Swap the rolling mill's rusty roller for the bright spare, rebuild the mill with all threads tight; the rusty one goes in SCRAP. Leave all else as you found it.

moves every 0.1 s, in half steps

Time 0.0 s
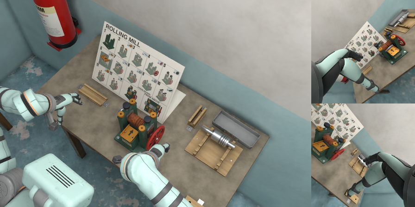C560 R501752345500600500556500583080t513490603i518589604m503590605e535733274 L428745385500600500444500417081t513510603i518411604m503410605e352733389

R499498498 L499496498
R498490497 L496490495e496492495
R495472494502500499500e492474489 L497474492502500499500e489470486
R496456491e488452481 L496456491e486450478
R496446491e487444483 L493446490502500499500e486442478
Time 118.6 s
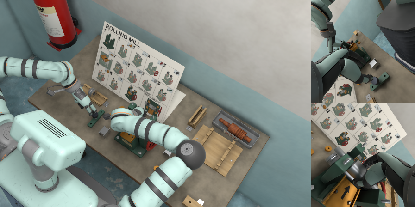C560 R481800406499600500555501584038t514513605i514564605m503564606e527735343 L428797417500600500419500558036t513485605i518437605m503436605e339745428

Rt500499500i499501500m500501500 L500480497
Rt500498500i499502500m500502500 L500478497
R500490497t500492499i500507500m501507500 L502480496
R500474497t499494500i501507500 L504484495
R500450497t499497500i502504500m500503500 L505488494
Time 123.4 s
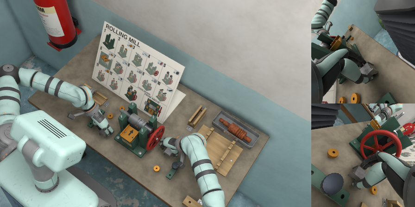C560 R514824383500600500419500559045t513510605i518568605m504568606e546770301 L443824406500600500418500558033t513484605i518438605m503438605e356764436

Ri500495500 Li500505500m500505500
Rt499505500i500495500m500494500 Lt500495500i500505500m500505500
Rt499504500i500495500m500494500 Lt500501500i500506500m500505500
Rt500504500i500495500m500494500 Lt500499500i500502500m500501500
Rt500504500i500494500m500494500 Lt500490498i500505499m501502499
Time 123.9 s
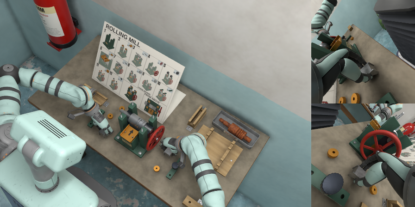C560 R514824383500600500419500559031t513516605i518560605m504559606e546770301 L444824406500600500418500558027t513482605i518443606m503443606e356764436

Rt500505500i500494500m500499500 Lt501480495i499509497m501504498
Rt500505500i500494500m500500499 Lt502476492i499513495m501506497
Rt500500499i500496500 Lt502478493
Rt501508498i500495498m500495498 Lt502478493i500515496m500508498
Rt502516496i499490496m500492498 Lm500509497
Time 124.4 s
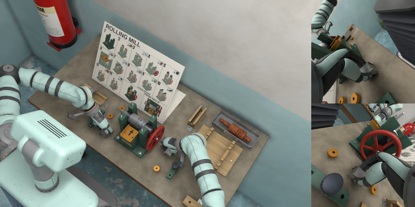C560 R514824383500600500419500559025t513518604i518556605m504557605e546770301 L443824406500600500418500558024t513479604i518443605m504442605e356764436

R499494498t502523493i499487495m500491497 L499494498
R499482498m500493498 L499480498
R499464498i500487496m500493498 L499458498
R499444498t502521494 L499434498
R498426497500498500500 L500414497500498500500
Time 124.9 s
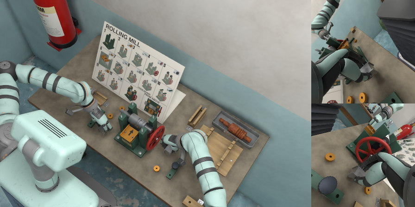C560 R514815383500600500419500559023t513520604i518556605m503556605e547767300 L444813406500600500418500558024t513479604i518443606m504442605e356759436

R499414498 L506402498
R497410500 L513400501
R496408501 L524402505t503478493i499515495m500508497
R492408503 L536406509500502500500
R481416511 L553416511
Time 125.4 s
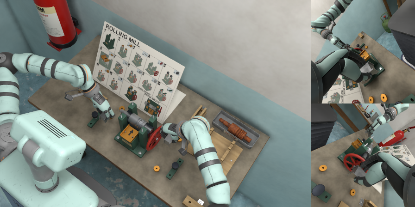C560 R512791384500600500419500559023t513520604i518556605m503556605e547755301 L451787408500600500418500558024t513479605i519443606m504443605e360746436

R465424520 L567428513
R449444532 L572442517
R437464539 L572454517
R433484541e485490558 L557480513e560494501
R439496535 L540506508500502497500e544506500
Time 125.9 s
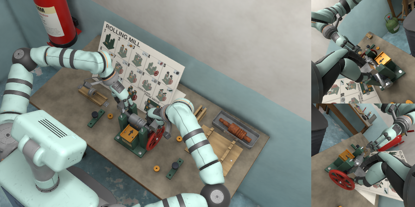C560 R498781394500600499419500558023t513520604i518556605m503556605e545749315 L469777412499600500419500558024t513479605i519443606m504443605e379742438

R452500525502502499500 L522524504
R467502516 L507530500
R483500507 L499516498
R496496501501500502500
L499496498
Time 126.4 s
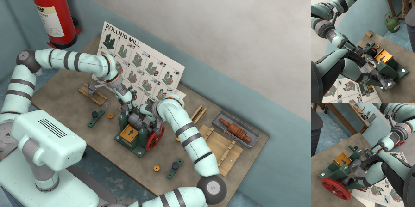C560 R492782398500600500419500559023t513520604i518556605m503556605e543749321 L471782412500600500419500559024t513479605i519443606m504443605e382745438

R499496496
R498498497t501521494m500492497 L499498498
R497502500 L498502497498498501500
R497506500 L498504497
R497506500500498500500 L499506498498498501500
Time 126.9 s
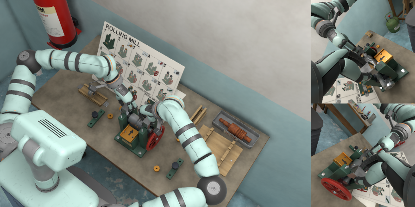C560 R492783398499600500419500559023t513520604i518556605m503556605e543750321 L471783412500600499418500558024t513479605i519443606m504443605e382745438

R499506498 L499508498497498502500
R499508498 L499508498
R499508498 L499506498t504477493m500508498
R498506497 L498506497
R498506497498500501500 L498508497
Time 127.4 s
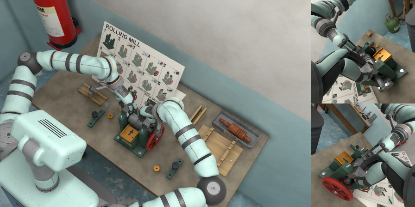C560 R492786398499600500419499558023t513520604i518556605m503556605e543751321 L471786413499600497418500557024t514479605i519443606m504443606e382747438

R499508498 L499508498
R499508498 L499506498
R498506497 L498506497
R498506497 L498508497
R499508498 L499508498
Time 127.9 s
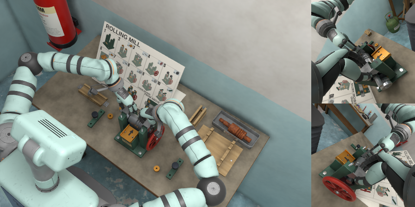C560 R492789398499600499419499558023t513520604i518556605m503556605e543753321 L471790413499600497418500557024t514479605i519443606m504443606e382749439

R499508498 L499508498
R499506498 L499508498
R499508498m501491496 L499508498
R499508498 L499508498
R499506498 L499506498
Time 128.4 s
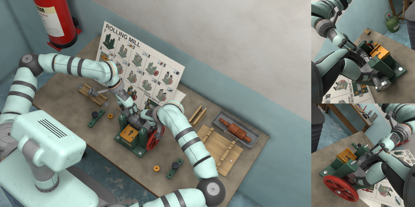C560 R492793398499600499419499558023t513519604i518555605m504556605e543755321 L471793413499600497418500557024t514479605i519443606m504443606e382751439

L499502498
hold
hold
hold
L499496498
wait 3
Lt502477492
R499498498t501512497i499493498m500495498 L499498498t501487497i499508498m500504499
R499498498500498500500t500501500i500499500m500499500 L499498498500498500500t500499500i500501500m500501500
Rt500499500i500501500m500501500 L499500498t500501500i500499500m500499500
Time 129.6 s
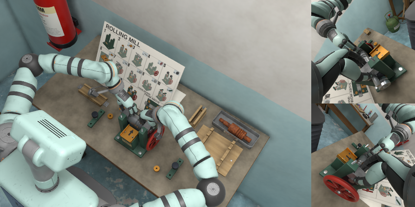C560 R492793398499600499418499558025t513518604i518556605m504556605e543756321 L471793412499600497418501557025t514480605i518443606m504443606e382751439

Rt500499500i500502500m500502500 L499500498500500500500t500501500i500498500m500498500
Rt500499500i500502500m500502500 Lt501501500i500497500m500497500
Rt500498500i500503500m500503500 Lt501502500i500497500m500497500
R500496497t500496500i500507500m500505500 L499490498t500507500i500491500m500491500
R499488498502500499500t500497500i500508500m500505500 L499472498502500499500t499511499i499484499m500484499
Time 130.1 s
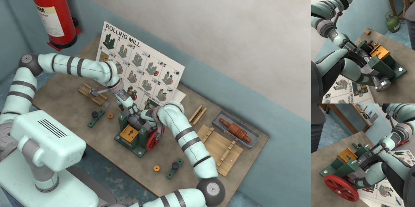C560 R492793398499600499418499558034t513515604i518561605m504561605e543756321 L471792413499600497418501557036t514486605i519437606m504437606e382751439

R499476498502502499500t500499500 L497454500504498499500m500487499
R498466497t500501500i500501500 L490448503504494499500i499493500m500494500
R499462496 L481458511502486499500i500499500
R504466495 L470486524502474499500t500501500
R512472489 L460512537502460499500i500501500
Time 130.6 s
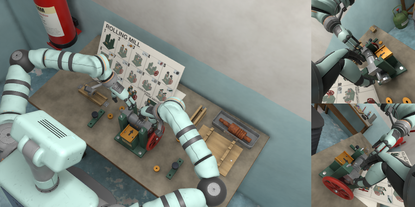C560 R493784397499600500419499558036t513515604i518564605m504563605e543751320 L466784417500600500410500543053t513494604i518428605m504428605e376745438

R520480483 L450530546500450500500
R528486477 L442536550500446500500
R538492470 L442538550500444500500
R544494465 L442538550500444500500
R549494462 L443540551501444502500
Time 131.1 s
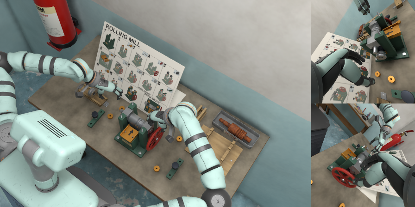C560 R503782390499600500419499558036t513515604i518564605m504563605e546750311 L451795431501600500400501492053t513494604i518428605m504428605e356744435

R551494461 L442540552501444502500
R551494461 L443538551500444500500
R549494462 L443538551500442500500
R544494465 L442538552501442502500
R539494469 L443538551501444502500
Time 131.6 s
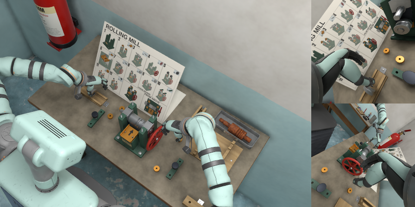C560 R516781380499600500419499558036t513515604i518564605m504563605e547749298 L435806446500600500419500441053t513494604i518428605m504428605e344745430

R533496474 L447536546500448500500
R526496481 L455528540500456500500
R517496485 L468520528501468502500
R510498490 L482512516501482502500
L492502506500492500500
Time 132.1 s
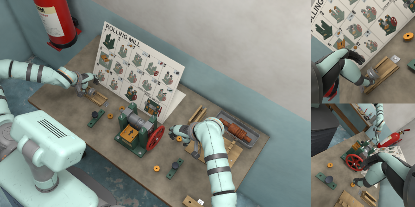C560 R522781376499600500419499558036t513515604i518564605m504563605e547749293 L426813455500600500441500419053t513494604i518428605m504428605e340747429

L497498500
hold
R499496498502500499500
hold
hold
L499508498
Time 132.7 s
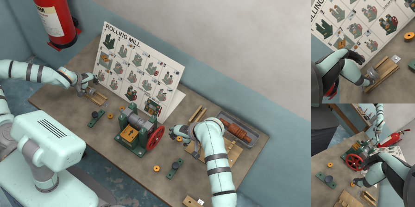C560 R522781376500600500419499558036t513515604i518564605m504563605e547749293 L426813455500600500442500419053t513494604i518428605m504428605e340747429

L499522498500498500500
L499534498500496500500e514512509
Re501496504 L499540498e513518508
L500534500e510520507
R498496497 L499522498
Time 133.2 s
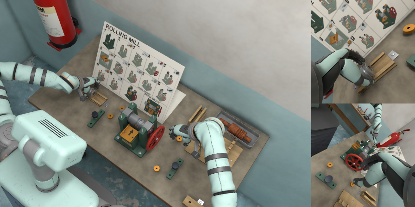C560 R522781376500600500419499558036t513515604i518564605m504563605e547748293 L426822455500600500443500418053t513494604i518428605m504428605e343751431

L498512497
hold
hold
hold
Lt500494500i500506500m500505500
hold
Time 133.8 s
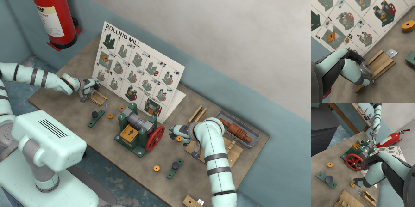C560 R522781376500600500419499558036t513515604i518564605m504563605e547748293 L426824455500600500443500418049t513491604i518431605m504430605e343752431

Lm500505500
Lt500495500i500505500m500505500
Lt500496500i500505500m500505500
Lt500496500i500505500m500505500
Lt500501500i500500501m500501500
Lt501488499i500507499m500504499
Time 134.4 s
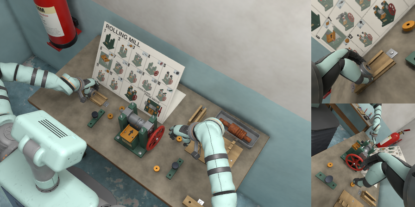C560 R522781376500600500419499558036t513515604i518564605m504563605e547748293 L426824455500600500443500418039t513487604i518436606m504436606e343752431

Lt502476494i499515496m500508497
Lt503467489i499522493m500512496
L499486498
L499470498t502468489i500522494m500513497
L502450496
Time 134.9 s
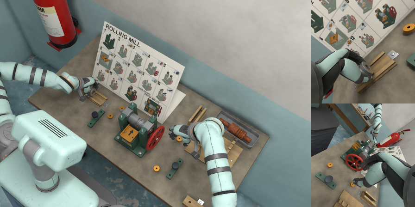C560 R522781376500600500419499558036t513515604i518564605m504563605e547748293 L426821455500600500443500418033t513483604i518438605m503437605e342751430

L509434489
L523434474
L543450454
L558464440
L566470435500502500500
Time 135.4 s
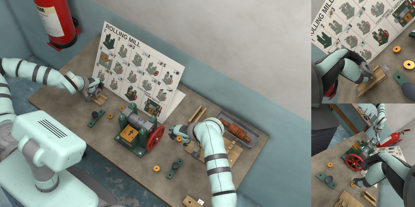C560 R522781376500600500419500558036t513515604i518564605m504563605e547748293 L436807444500600500443500418033t513484604i518438605m503437605e348747433

L568474431
L569474428
L567474429
L561476434500502500500e589488510
L552480445e577486504
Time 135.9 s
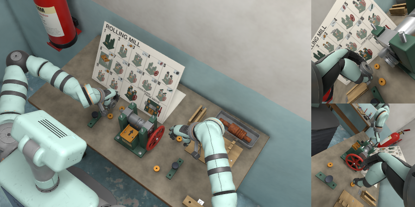C560 R522781376500600500419499558036t513515604i518564605m504563605e547748293 L455801426500600500442500419033t513484604i518438605m503437605e372746438

L535484460
L520492476
hold
L499496498
hold
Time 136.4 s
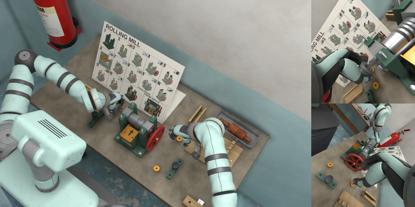C560 R522781376500600500419499558036t513515604i518564605m504563605e547748293 L459800422500600500442500419033t513484604i518438605m503437605e380744438

hold
L500496497
L504496495
L506496491501500502500
L506496491502500503500
